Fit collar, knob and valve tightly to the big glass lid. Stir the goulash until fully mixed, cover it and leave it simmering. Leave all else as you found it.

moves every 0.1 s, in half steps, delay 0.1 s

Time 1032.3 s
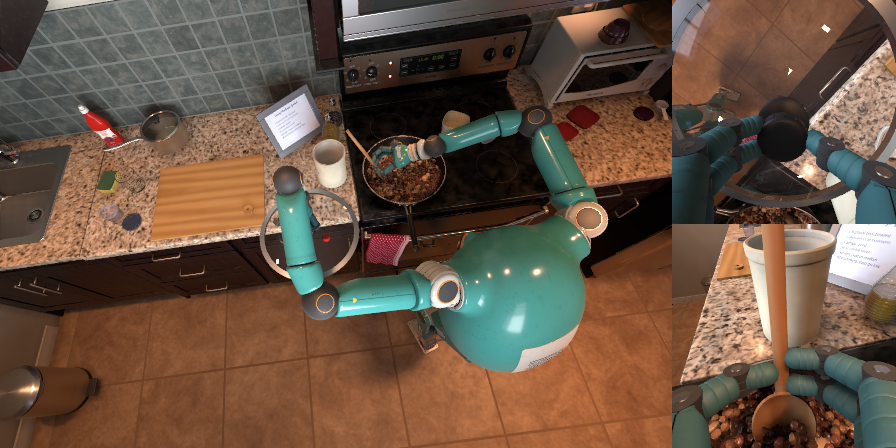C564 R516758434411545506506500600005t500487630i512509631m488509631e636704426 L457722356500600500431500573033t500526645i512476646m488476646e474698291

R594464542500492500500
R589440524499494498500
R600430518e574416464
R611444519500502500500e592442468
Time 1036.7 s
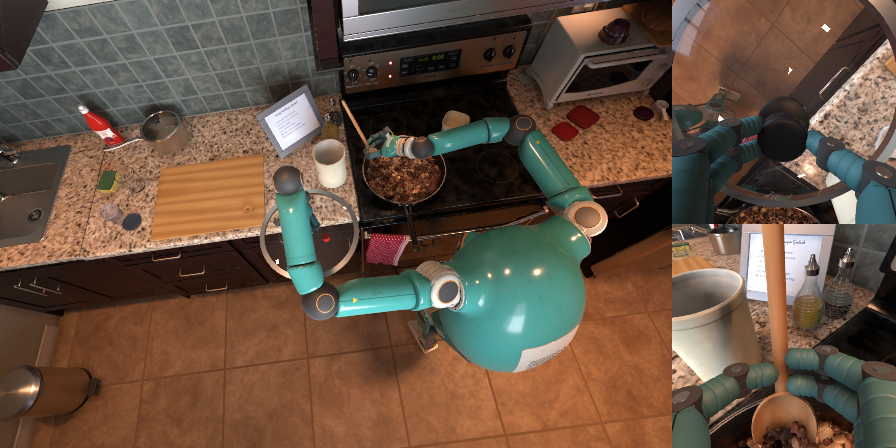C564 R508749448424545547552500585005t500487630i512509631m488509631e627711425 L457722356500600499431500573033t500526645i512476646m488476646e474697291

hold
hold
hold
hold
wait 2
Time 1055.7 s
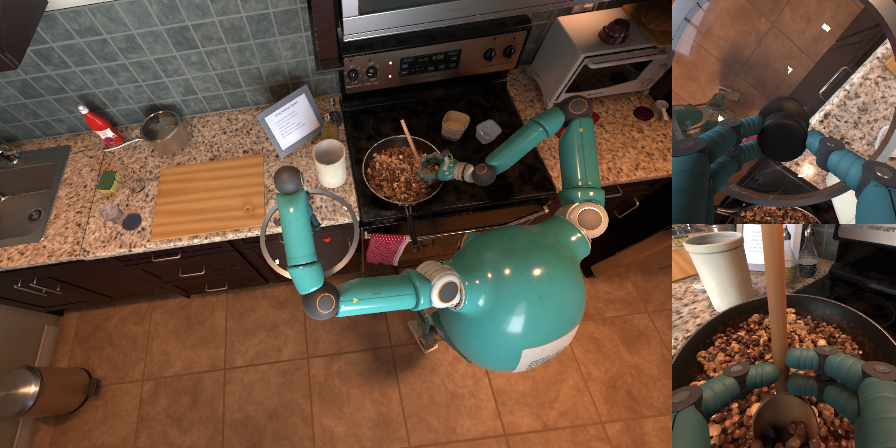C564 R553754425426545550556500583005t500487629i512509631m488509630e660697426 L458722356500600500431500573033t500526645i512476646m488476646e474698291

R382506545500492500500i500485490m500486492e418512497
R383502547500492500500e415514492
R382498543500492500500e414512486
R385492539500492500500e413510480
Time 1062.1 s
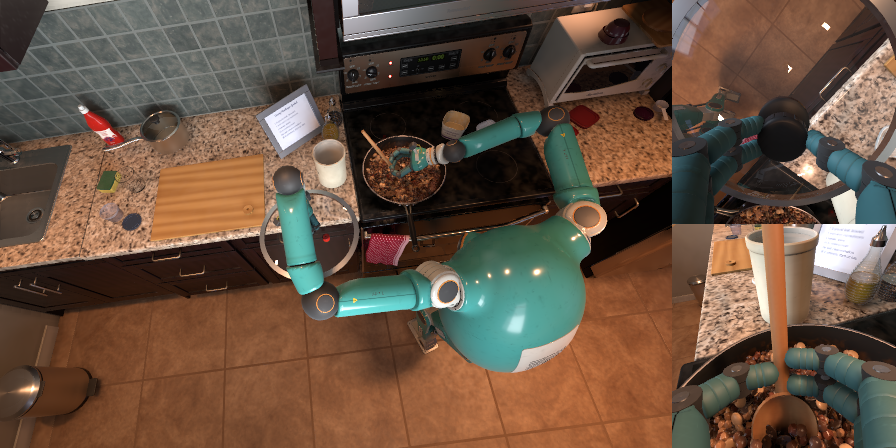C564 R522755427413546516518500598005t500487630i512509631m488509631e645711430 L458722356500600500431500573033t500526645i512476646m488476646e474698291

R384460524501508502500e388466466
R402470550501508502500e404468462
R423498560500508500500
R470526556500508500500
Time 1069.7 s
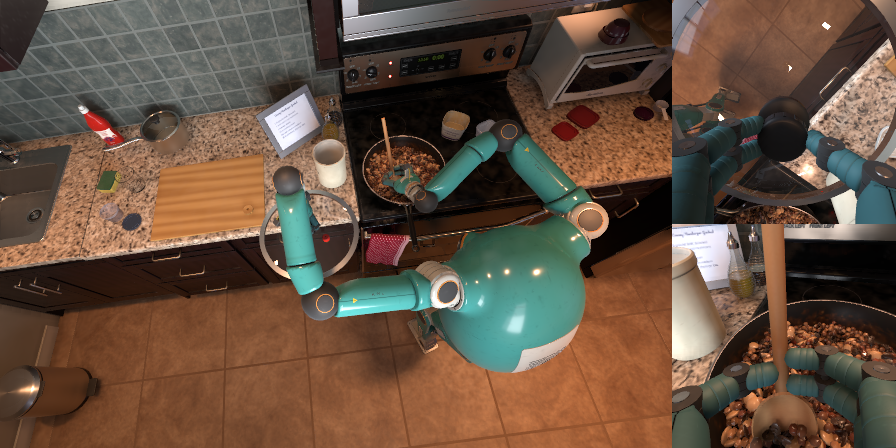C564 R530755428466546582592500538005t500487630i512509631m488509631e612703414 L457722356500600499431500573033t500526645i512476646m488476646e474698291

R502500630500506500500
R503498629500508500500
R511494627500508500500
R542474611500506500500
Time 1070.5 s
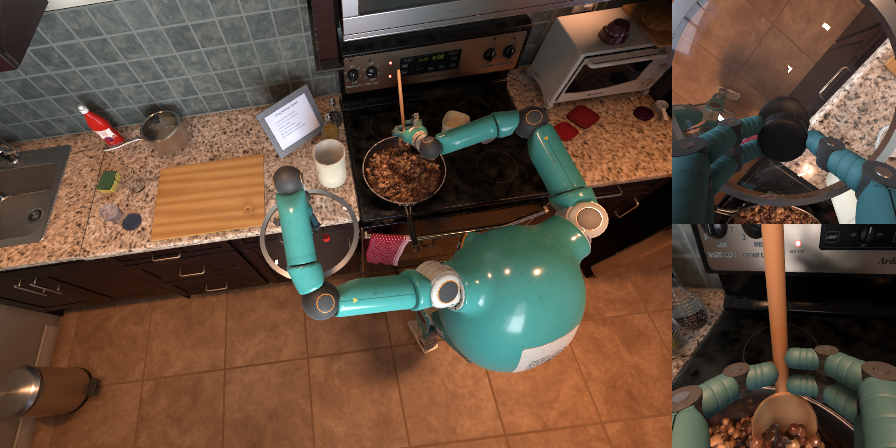C564 R549750473476546586596500527005t500487630i512509631m488509631e635703425 L458722356500600500431500573033t500526645i512476646m488476646e474697291

R523550461500508500500
R492536419500508500500
R475512394502508499500
R466500382500508500500
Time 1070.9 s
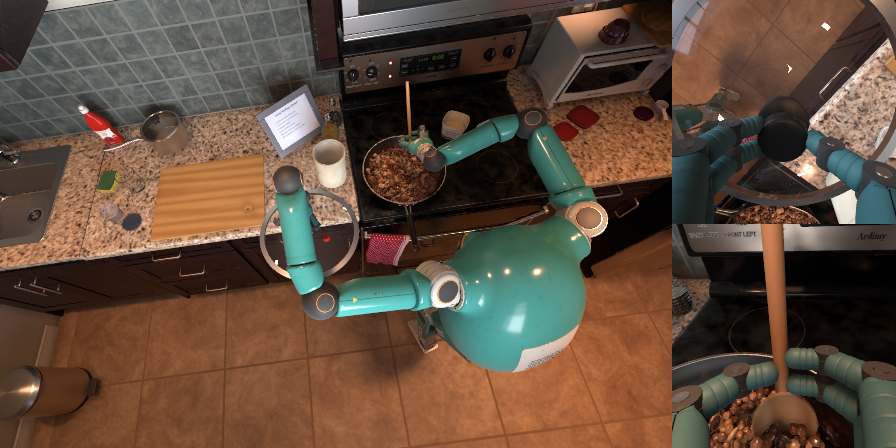C564 R549758458481545587598500522005t500487630i512509631m488509631e629705424 L457722356500600500431500573033t500526645i512476646m488476646e474697291

R465490383500508500500
R455466404500508500500
R441440425500508500500
R420432433500508500500
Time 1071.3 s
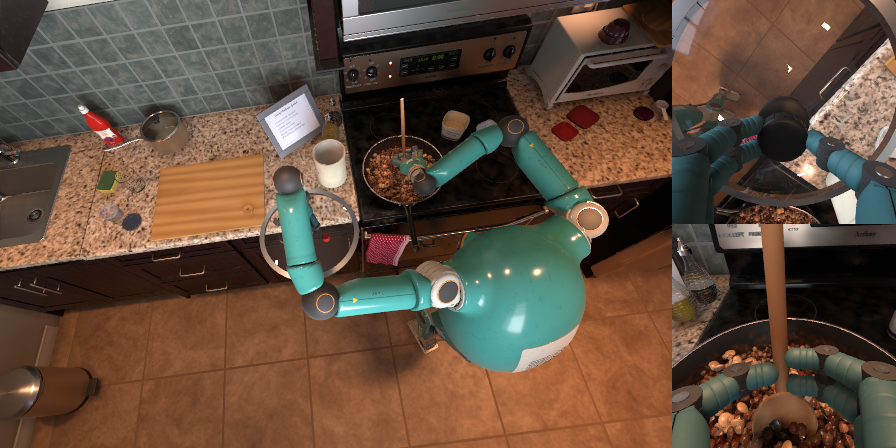C564 R541753438485545588599500517005t500487630i512509631m488509631e617704418 L457722356500600499431500573033t500526645i512476646m488476646e474697291

R405442430500508500500
R406484436500508500500
R422526453500506500500
R456550493500506500500
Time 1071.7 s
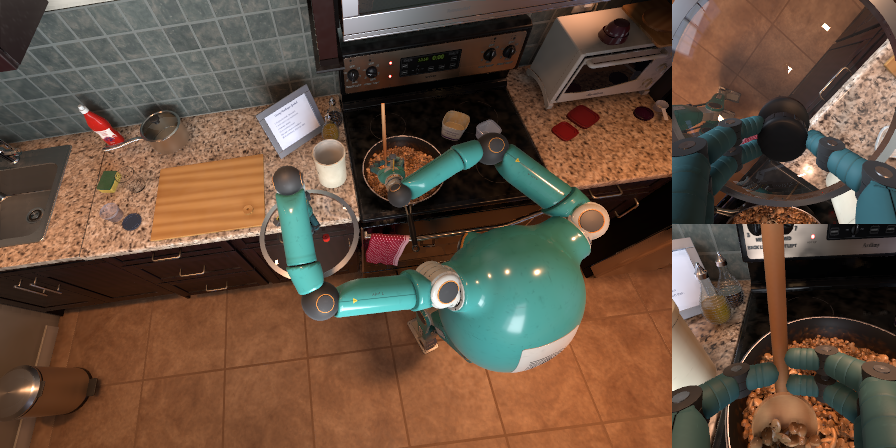C564 R520747423492546589600499510005t500487630i512509631m488509631e594705397 L457722356500600500431500573033t500526645i512476646m488476646e474697291

R495552534501508502500
R539538572501508502500
R568518593500506500500
R581506605500506500500
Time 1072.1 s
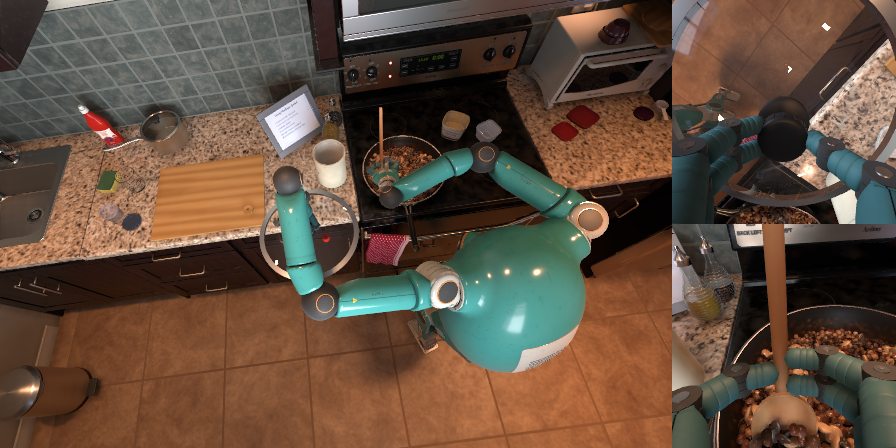C564 R524755433496545589600499504005t500487630i512509631m488509630e594710399 L457722356500600500431500573033t500526645i512476646m488476646e474697291

R581502605500506500500
R582498602
R582492597500498500500
R577476580500496500500
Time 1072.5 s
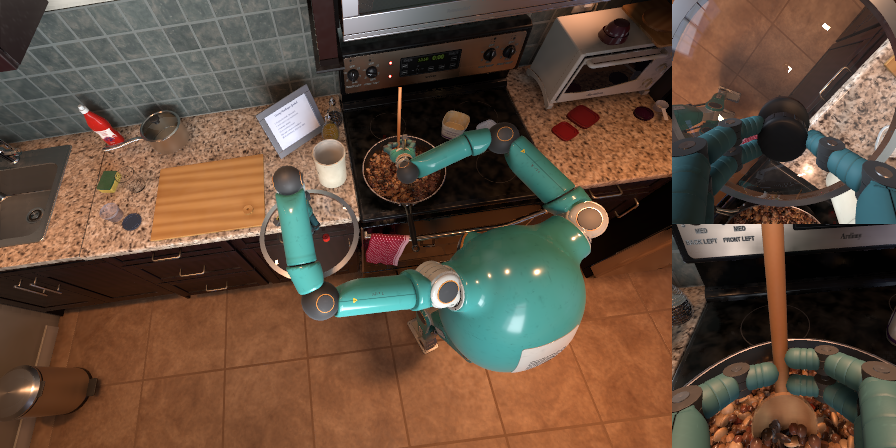C564 R541755456499545589600499502005t500487630i512509631m488509630e611708415 L457722356500600500431500573033t500526645i512476646m488476646e474697291

R568460562500494500500
R556474552500492500500
R546502541500492500500
R526534502500492500500
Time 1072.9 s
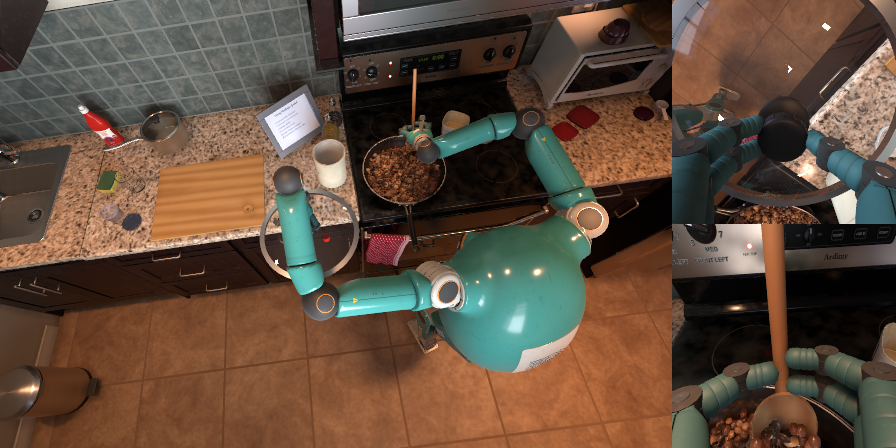C564 R556751471493545589600499508005t500487630i512509631m488509630e632703424 L457722356500600500431500573033t500526645i512476646m488476646e474697291

R504548460500492500500e500514504
R476536422500492500500e466508491
R454512398500494500500e444500479
R446498386500494500500e433498471
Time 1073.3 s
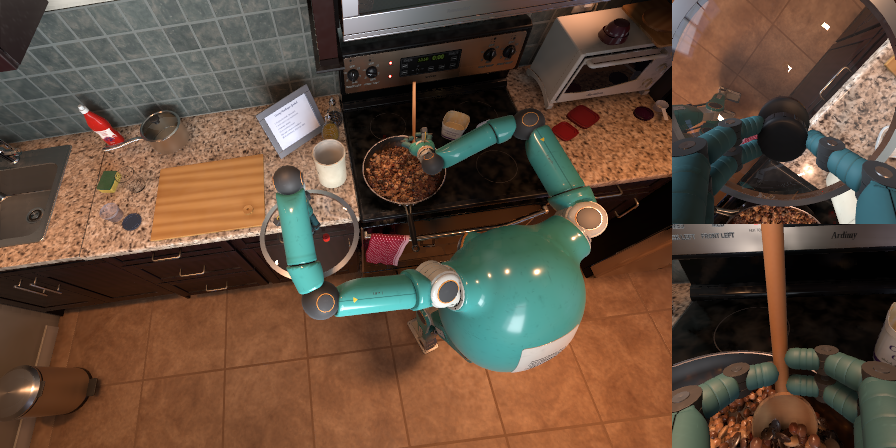C564 R553758459488545589599500513005t500487630i512509631m488509631e630705424 L458722356500600499431500573033t500526645i512476646m488476646e474698291

R446494391500492500500e433498467
R443464412500492500500e442482462
R441440429500492500500
R444432423500494500500
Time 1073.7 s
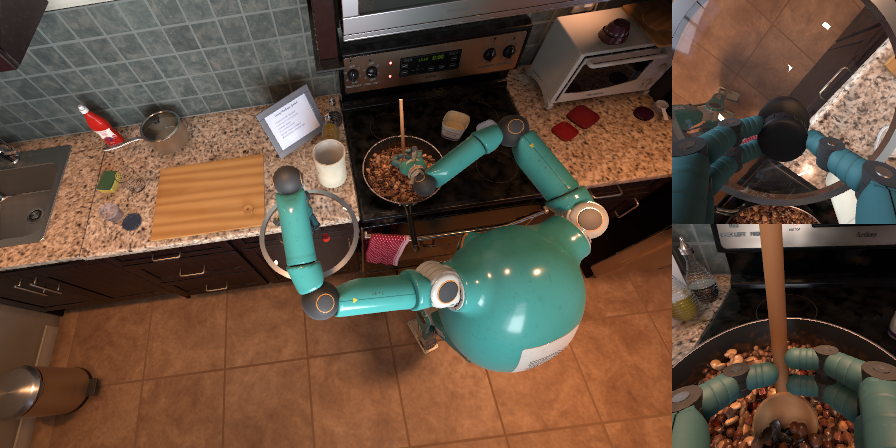C564 R541753438484545588598499519005t500487630i512509631m488509631e617703417 L457722356500600500431500573033t500526645i512476646m488476646e474697291

R451442413498494501500
R470464441
R493488481500498500500
R503500501
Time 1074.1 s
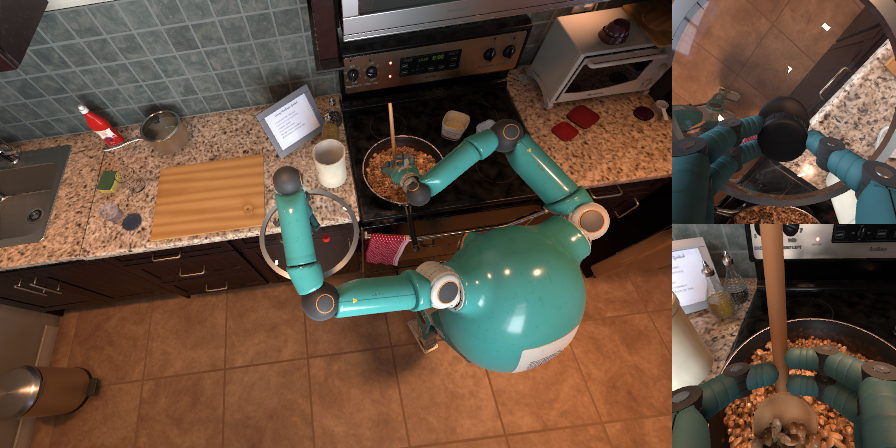C564 R532743424481545587598500522005t500487630i512509631m488509631e608697408 L457722355500600500431500573033t500526645i512476646m488476646e474697291

hold
hold
hold
hold
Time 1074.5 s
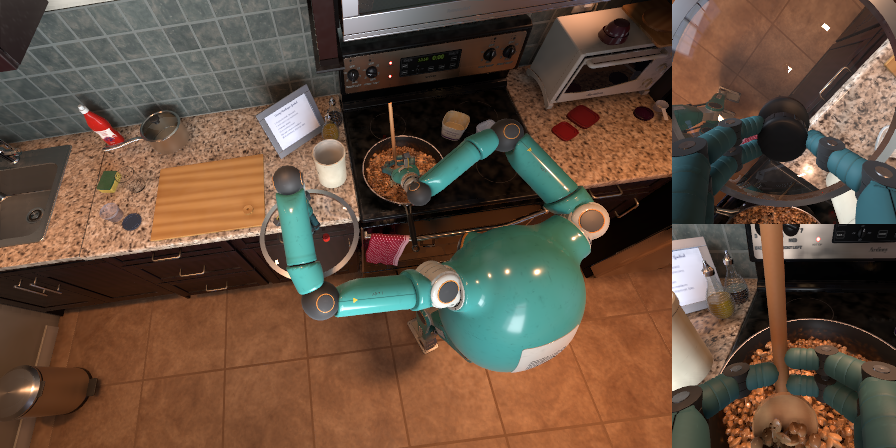C564 R532743424480545587597500523005t500487630i512509631m488509631e608697408 L457722356500600500431500573033t500526645i512476646m488476646e474697291

hold
hold
R496518462500496500500e482486478
R493538434501494502500e470490468
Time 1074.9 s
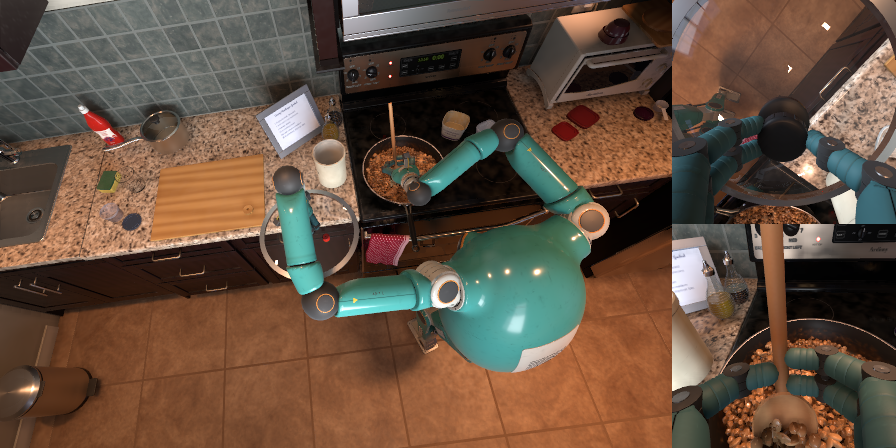C564 R532743423480546587597500523005t500487630i512509631m488509631e608697409 L457722356500600500431500573033t500526645i512476646m488476646e474697291

R488550463501492502500e476512483
R484552522500492500500
R495542577499492498500
R506518612500492500500
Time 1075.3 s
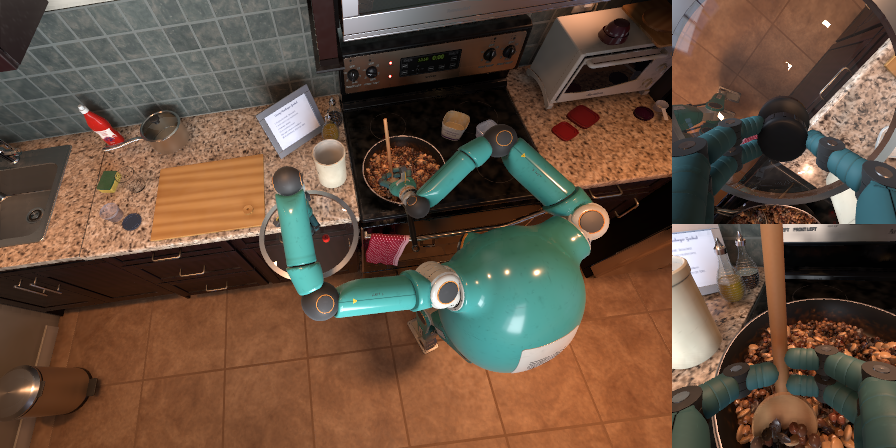C564 R529755423474545585596500529005t500487630i512509631m488509630e605700408 L457722356500600500431500573033t500526645i512476646m488476646e474698291

R512504624498492501500
R512502624498492501500
R510498623500492500500
R506494621500492500500
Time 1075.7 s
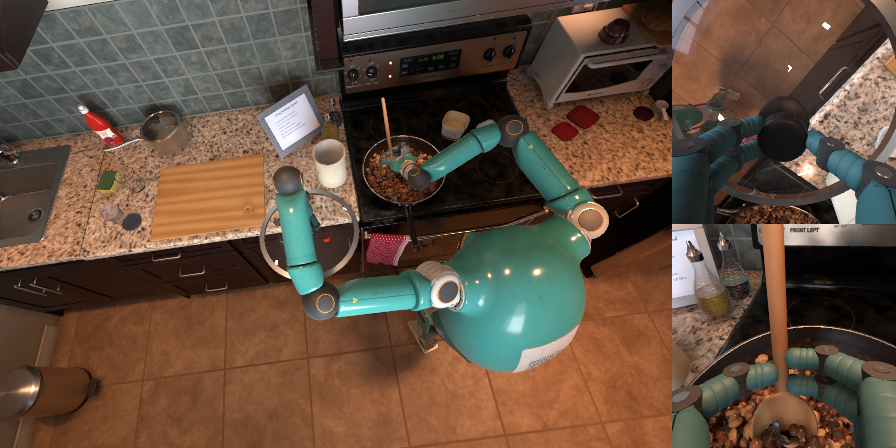C564 R531755451469546583594500535005t500487630i512509631m488509630e618702418 L457722356500600500431500573033t500526645i512476646m488476646e474698291

R508474606501492502500
R512462588501492502500
R512474575500492500500e531492511
R511502560500492500500
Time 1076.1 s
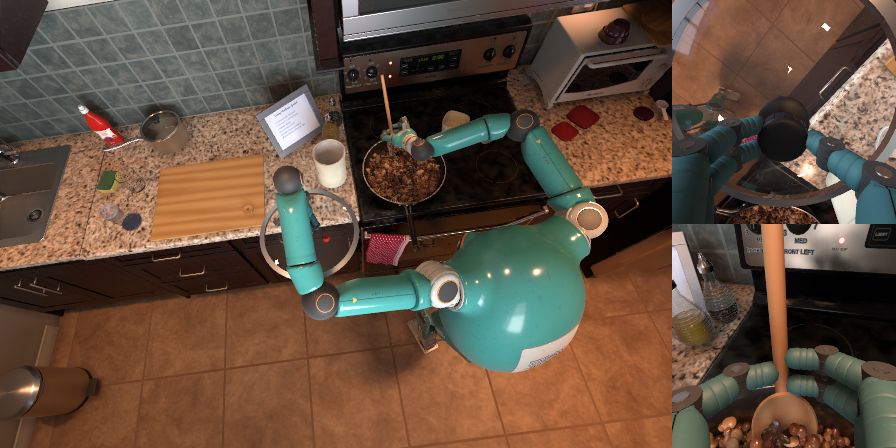C564 R532750470465546582592500539005t500487630i512509631m488509630e625702421 L457722356500600500431500573033t500526645i512476646m488476646e474698291

R518530518501492502500
R527548470501492502500
R530536424500492500500
R528514393500492500500
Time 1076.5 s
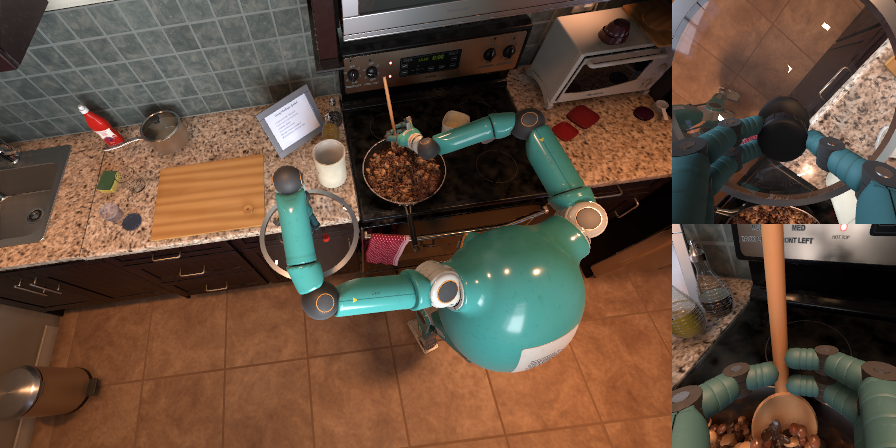C564 R537757470460545579589501545005t500487630i512509631m488509630e630704424 L457722356500600500431500573033t500526645i512476646m488476646e474698291

R525500379500492500500e508472494
R524490380500494500500
R510466393500494500500
R497442407499492498500
